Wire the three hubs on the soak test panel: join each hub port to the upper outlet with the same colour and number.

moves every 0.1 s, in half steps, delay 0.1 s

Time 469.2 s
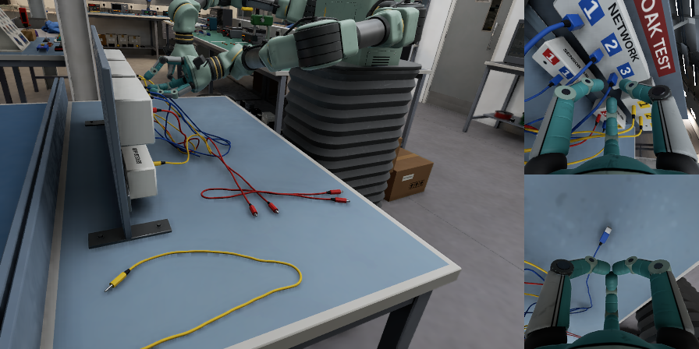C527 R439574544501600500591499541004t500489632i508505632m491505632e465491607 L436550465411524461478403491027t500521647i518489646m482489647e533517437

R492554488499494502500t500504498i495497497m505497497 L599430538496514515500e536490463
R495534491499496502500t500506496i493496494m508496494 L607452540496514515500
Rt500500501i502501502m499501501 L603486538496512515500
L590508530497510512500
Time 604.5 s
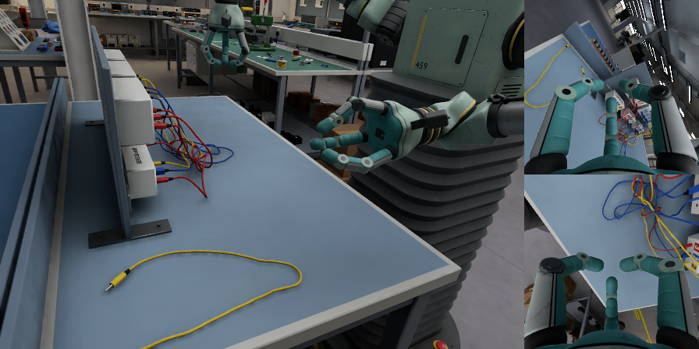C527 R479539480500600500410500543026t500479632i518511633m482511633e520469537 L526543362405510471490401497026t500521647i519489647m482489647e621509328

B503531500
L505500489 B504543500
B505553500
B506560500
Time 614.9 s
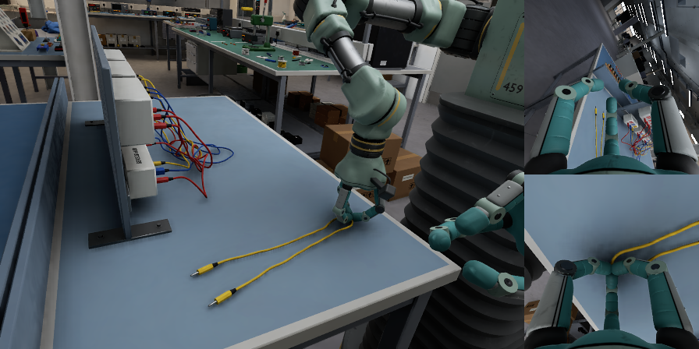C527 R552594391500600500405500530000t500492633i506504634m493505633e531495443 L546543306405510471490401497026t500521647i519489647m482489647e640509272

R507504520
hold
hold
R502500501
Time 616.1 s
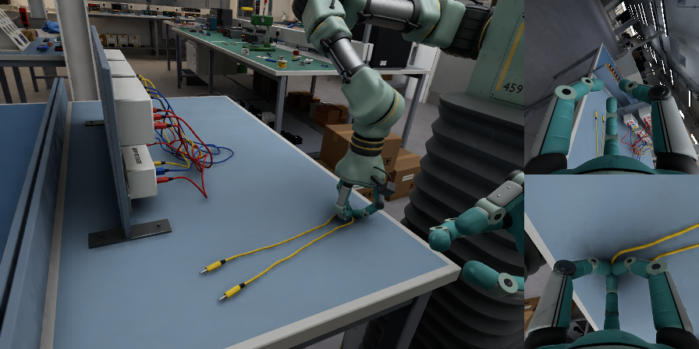C527 R553596394500600500404500527001t500491632i507504632m493505632e530495446 L546543306405510471490401497026t500521647i519489647m482489647e640509272

Rt500488501i511507501m489506502
Rt500495500i506504501
Rt500499500m498501500
Ri501500500
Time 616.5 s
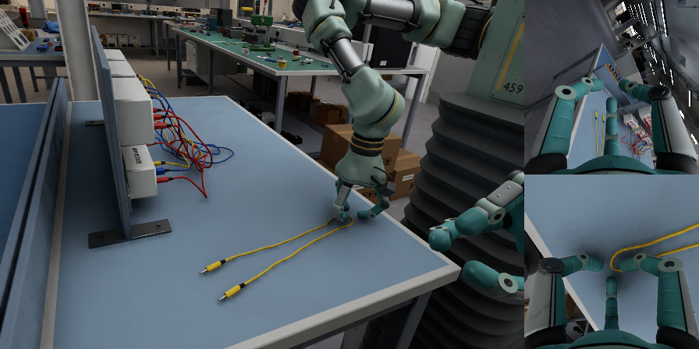C527 R553596394500600500404500527026t500479633i518511633m482510633e530495446 L546543306405510471490401497026t500521647i519489647m482489647e640509272

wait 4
R501492503
R501484503
R502468505
R504454511
R507446520
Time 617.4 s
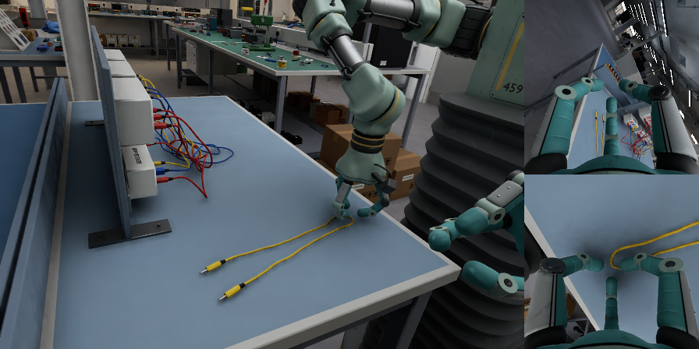C527 R553593394500600500404500527026t500479633i518511632m482510632e531493447 L546543306405510471490401497026t500521647i519489647m482489647e640509272

R509448530
R511460531
R509472525
R506484516
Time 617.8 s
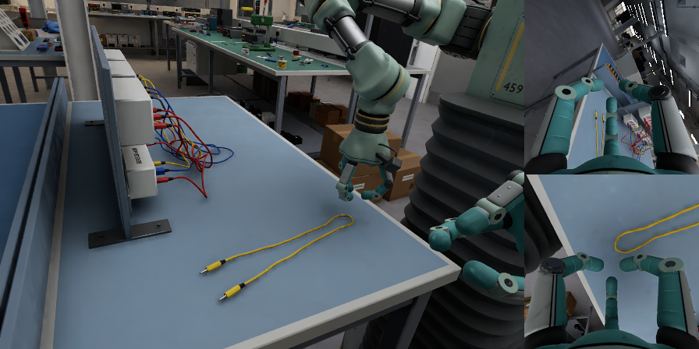C527 R554585398500600499404500527026t500479633i518511632m482510632e531487452 L546543306405510471490401497026t500521647i519489647m482489647e640509272

R502492510
hold
hold
hold
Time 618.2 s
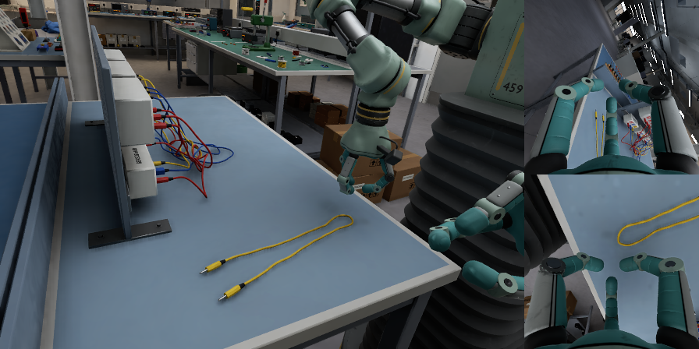C527 R555583400500600500404500527026t500479633i518511632m482510632e532485454 L546543306405510471490401497026t500521647i519489647m482489647e640509272

hold
hold
R502498501
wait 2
R502482501
R501460503
R501426503
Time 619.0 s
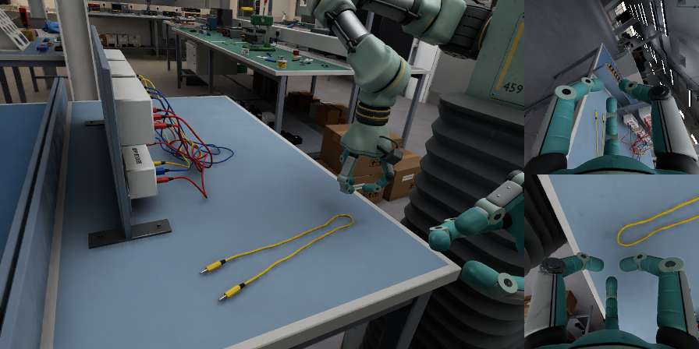C527 R555582400500600500404500527026t500479633i518511632m482510632e532485454 L546543306405510471490401497026t500521647i519489647m482489647e640509272

R501404503
R502398501
R504410502
R503434503
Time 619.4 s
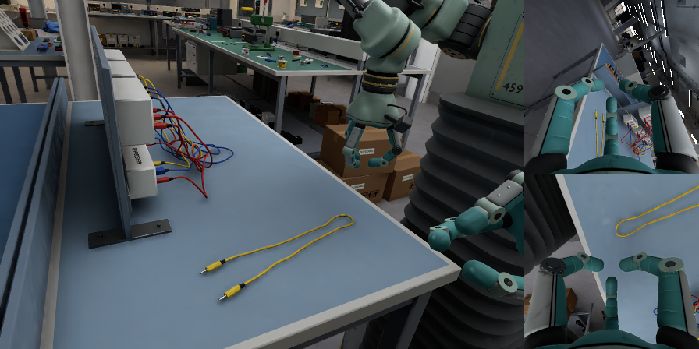C527 R555566400500600499404500527026t500479633i518511632m482510632e535475458 L546543306405510471490401497026t500521647i519489647m482489647e640509272

R501458503
R501478503
hold
R502496501
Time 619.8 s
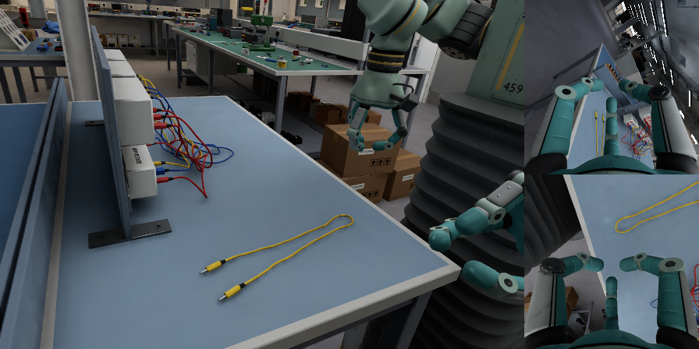C527 R555559400500600499404500527026t500479633i518511632m482510632e537469461 L546543306405510471490401497026t500521647i519489647m482489647e640509272

hold
hold
B502504500
B506515500
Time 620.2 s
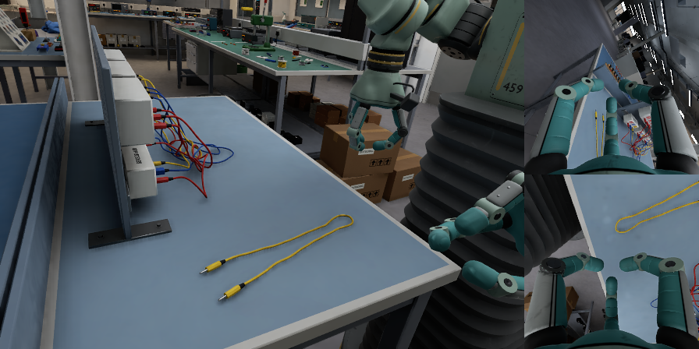C527 R555559400500600500404500527026t500479633i518511632m482510632e537469461 L546543306405510471490401497026t500521647i519489647m482489647e640509272

B511530500
L502502490 B516543500
B518548500
B518545500
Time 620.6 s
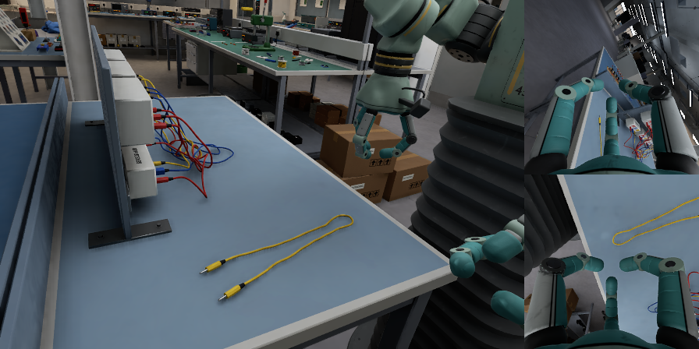C527 R556559388500600499404501527026t500479633i518511632m482510632e538469450 L546543293405510470490401497026t500521647i519489647m482489647e641509261

B513534500
B507518500
hold
hold
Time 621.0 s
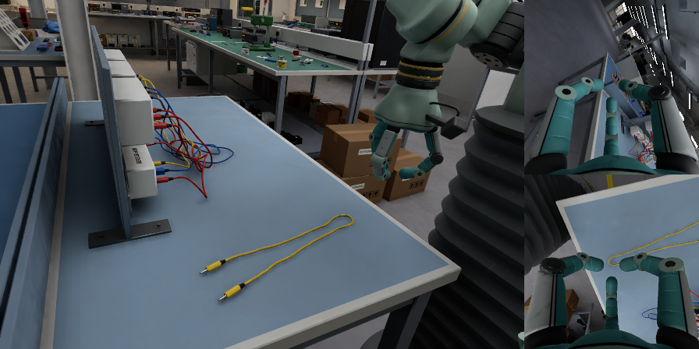C527 R557559372500600501404500527026t500479633i518511632m482510632e539469435 L548544277405510471490401496026t500521647i519489647m482489647e642509245

hold
hold
hold
hold
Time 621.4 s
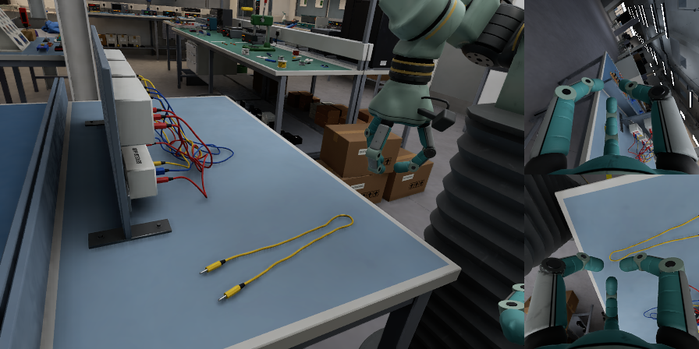C527 R556559376500600499404500527026t500479633i518511632m482510632e539469436 L547543281405510471490401497026t500521647i519489647m482489647e642509246

R503498499
hold
hold
hold
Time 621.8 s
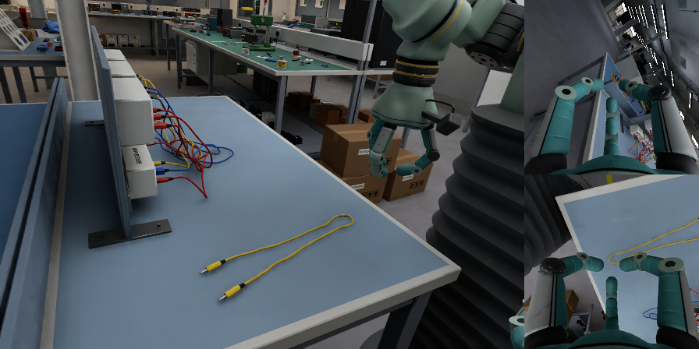C527 R557559374500600500404500527026t500479633i518511632m482510632e539469435 L548543280405510471490401497026t500521647i519489647m482489647e642509246

hold
R479498498499512502500t500503500i498499500m502499500 L494498513
R454498495497524503500t500505500i496498500m504498500 L487498531
R414498491495544507500t500505500m504498500 L472496564
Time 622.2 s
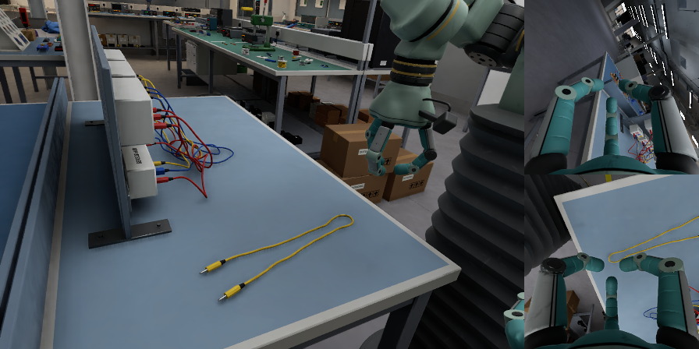C527 R555559374500600499405500530023t500481633i518510632m483510632e539469435 L547543281405510471490401497026t500521647i519489647m482489647e642509246

R387498489492556509500t500504500i496498500m504498500 L460496592
R368498487489566510500t500504500i496498500m504497500 L453496608e386532558
R365500485487566510500t500504500i496497500m504497500 L452498608
R368510482488562508500t500504500i496497500m504497500 L460496592
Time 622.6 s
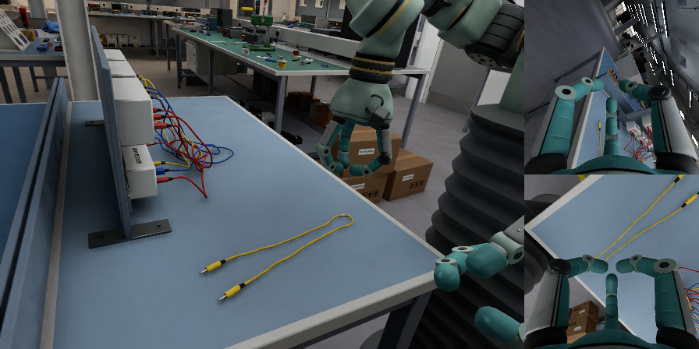C527 R535559371494600496420498560012t500486633i513508633m488507633e538472439 L540543296405510471490401497026t500521647i519489647m482489647e627514252

R373524476489554506500t500500499i499500500m501500500 L470498574
R383544467493536506500t500502499i496498498m504498498 L480496550
R391562460t500502500i498499500m502499500 L488498532
R399576457t500503499i496498498m504498498 L496498515
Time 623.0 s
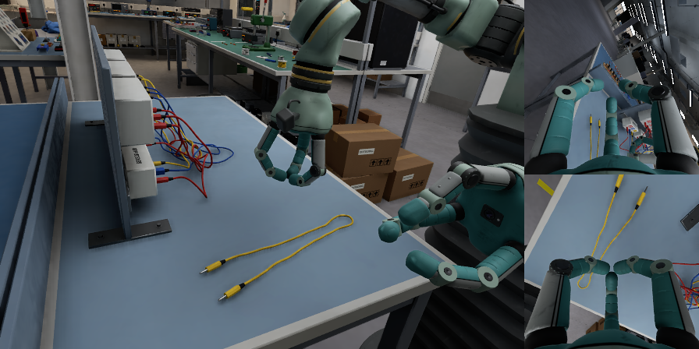C527 R512564367490599492442500581005t500489632i509506632m491505632e535479437 L534543308405510471490401497026t500521647i519489647m482489647e614520261

R404582454499500502500t500505497i493496495m507496495
R416578457t500500501i500500501m500500501
R429568463
R450548474
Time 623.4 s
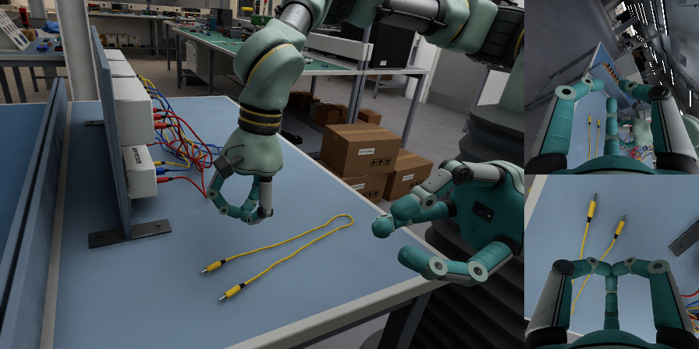C527 R495579359489599493443500582001t500491632i508504632m493504632e532492424 L533543310405510471490401497026t500521647i519489647m482489647e612521263

R468530484
R486514492
hold
hold
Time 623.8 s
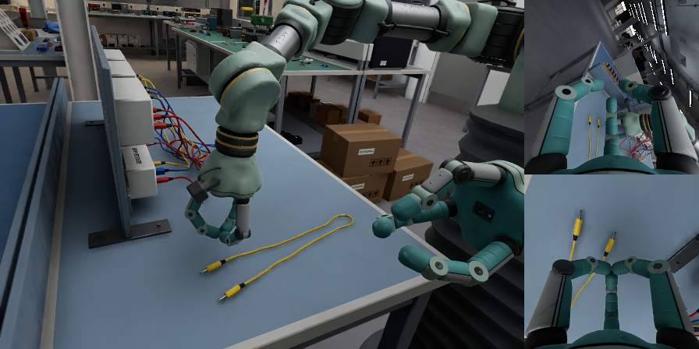C527 R489585356489599492443500582002t500490633i508505633m492504633e532500416 L533543310405510471490401497026t500521647i519489647m482489647e612521263

hold
hold
Rt500492500i507504500m492505500
Rt500489500i510506500m490506500
hold
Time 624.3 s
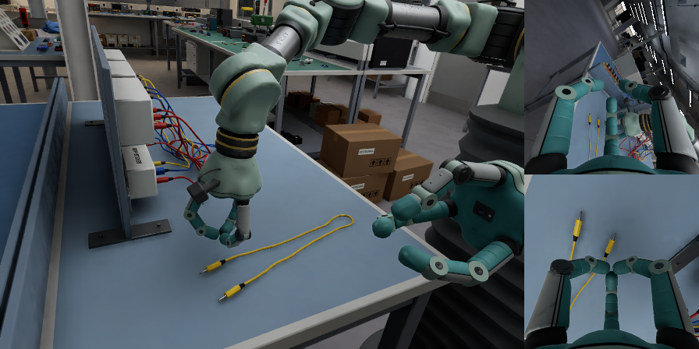C527 R489585356489599492442500582010t500486633i511506633m489506633e532501416 L533543310405510471490401497026t500521647i519489647m482489647e612521263

Rm495503500
hold
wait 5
R501500498500498500500
R494506493500496500500
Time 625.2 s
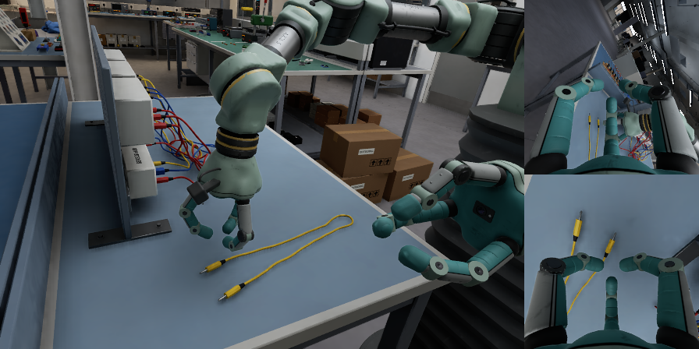C527 R489585356489599492442500582025t500479633i518511633m482510633e532501416 L533543310405510471490401497026t500521647i519489647m482489647e612521263

R486518481500490500500
R476532470500484500500
R475540467499484502500
R482540475499488502500
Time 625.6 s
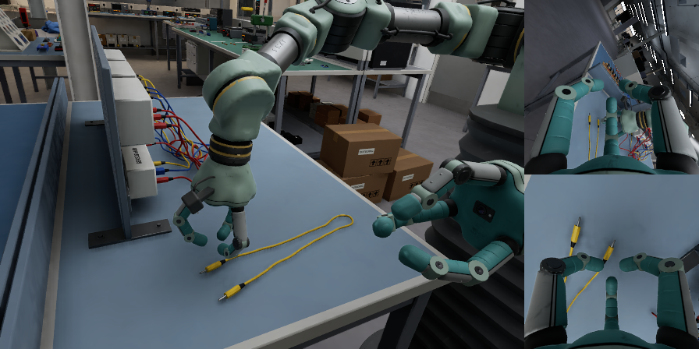C527 R486588353489599492438500579025t500479633i518511633m482510633e533505411 L533543310405510471490401497026t500521647i519489647m482489647e612521263

R492530488
R499522497
R504514502 L503496503
R505510504
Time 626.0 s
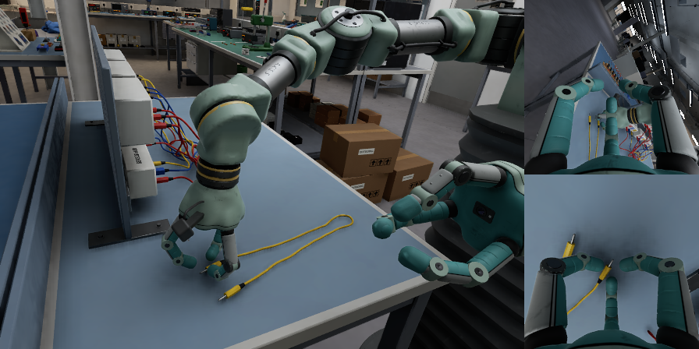C527 R483594350489599491434500575025t500479633i518511633m482510633e535512405 L533543309405510471490401497026t500521647i519489647m482489647e612521263

R503504503
R503500503500500500500
R504498502
hold
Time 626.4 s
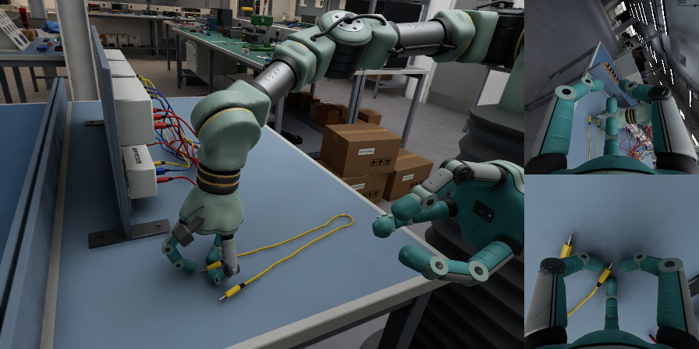C527 R483596350489599491434500575025t500479633i518511633m482510633e536513404 L533543310405510471490401497026t500521647i519489647m482489647e612521263

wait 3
Rm499500500
R506496502
hold
hold
R505496504
hold
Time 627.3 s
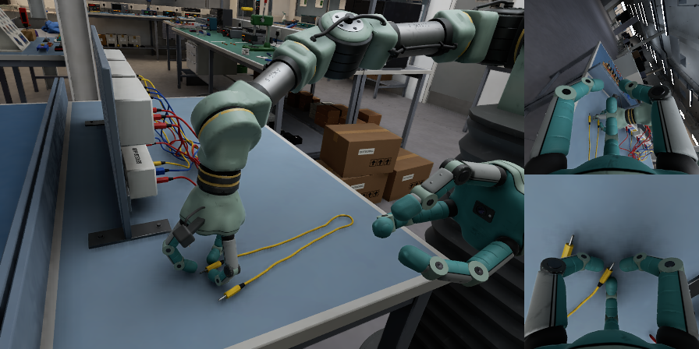C527 R484596350490599491434500575026t500479633i518511633m482510632e536513404 L533543310405510471490401497026t500521647i519489647m482489647e612521263

hold
R503498503t500504500i496498500m503498500
R504500502t500505500i496497500m504498500
Rt500505500i495497500m504498500
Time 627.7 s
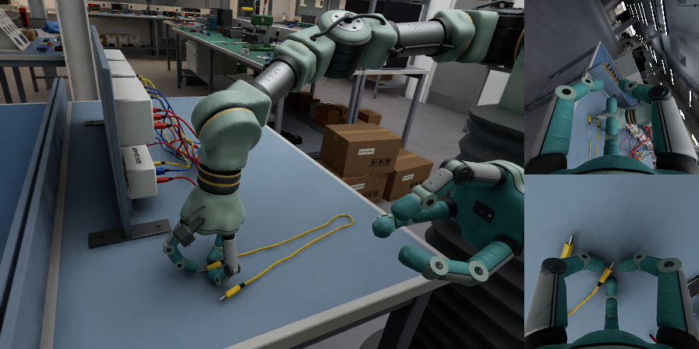C527 R484596350489599491434500575022t500481633i516510633m483510632e535513405 L533543310405510471490401497026t500521647i519489647m482489647e612521263

Rt500504500i495497500m504498501
Rt500504500i495497500m504498501
Rt500504500i495497500
Rt500499500i495497500m499500500
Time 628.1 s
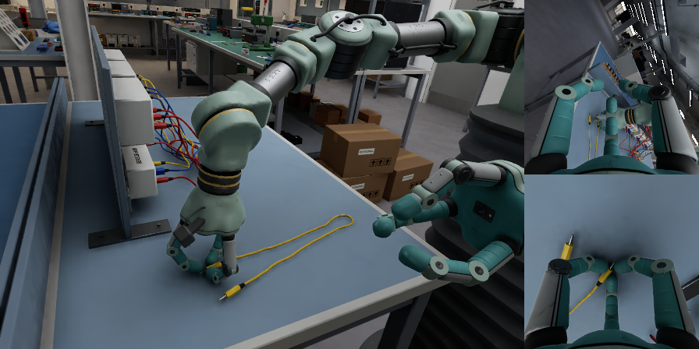C527 R484596350489599491434500575011t500486633i511506633m487508633e536513404 L533543310405510471490401497026t500521647i519489647m482489647e612521263

Ri495497500m499500500
Ri495497499
Rt500503498i498498497m503498498
Rt500507497i495497495m507496496
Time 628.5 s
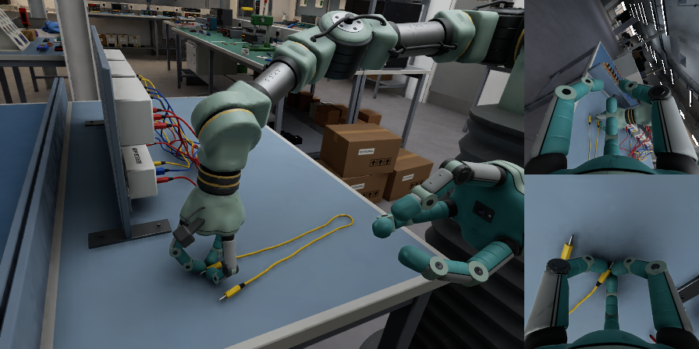C527 R484596350489599491434500575009t500485633i506504633m487508632e536513404 L533543310405510471490401497026t500521647i519489647m482489647e612521263

Rt500509495i493495493m510494494
Rt500506496i495496495m506496496
hold
Ri496495495
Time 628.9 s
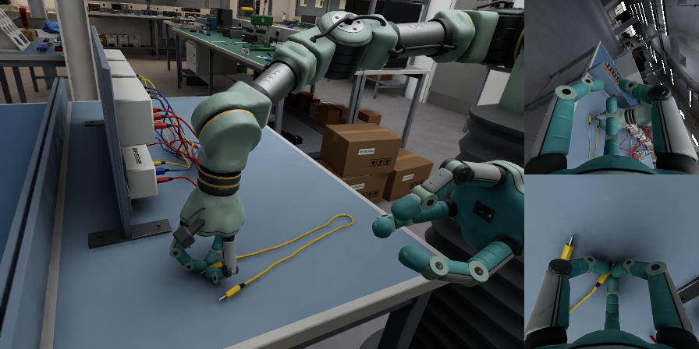C527 R484596350490599491434500575004t500487632i504505631m491507631e536514404 L533543309405510471490401497026t500521647i519489647m482489647e612521263

Rt500506497i496494495m504495496
R503490503
R507484505m505495496
R519466511499502502500
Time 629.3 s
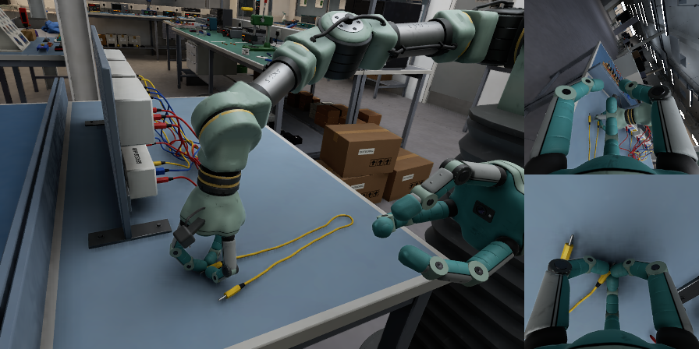C527 R484596350490599491434500575004t500487632i504505631m491507631e536513404 L533543310405510471490401497026t500521647i519489647m482489647e612521263

R538452518499504502500i495493495m505494495
R564440530498508504500
R583436540498510504500t500507496 L503496503500498500500
R598430546498512506500m506494494e494410580
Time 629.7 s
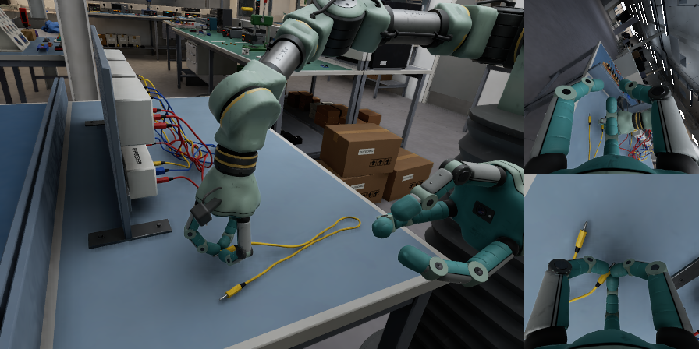C527 R490588353487599491436499577004t500487632i504504632m491507631e533505412 L533543309405510471490401497026t500521647i519489647m482489647e612521263

R606426548498512506500i495492494m507493494
R608418538498514506500
R602412520498516506500
R577404483497516507500
